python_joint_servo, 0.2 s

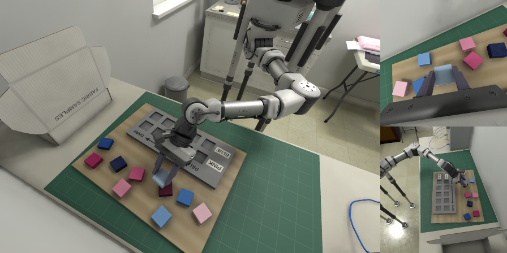R joints -57 90 88 93 119 64 -48, 920 115 83, 64 7 -77, 10 -100 -1, 43. Torso joints 616. Base. Camera 1041 312 587, -49 -42 -76, -69 72 6
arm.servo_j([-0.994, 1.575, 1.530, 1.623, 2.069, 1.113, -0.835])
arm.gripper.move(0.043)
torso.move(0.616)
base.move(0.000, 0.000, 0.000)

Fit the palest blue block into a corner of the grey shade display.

arm.servo_j([-1.121, 1.582, 1.524, 1.842, 2.090, 1.177, -0.943])
arm.gripper.move(0.033)
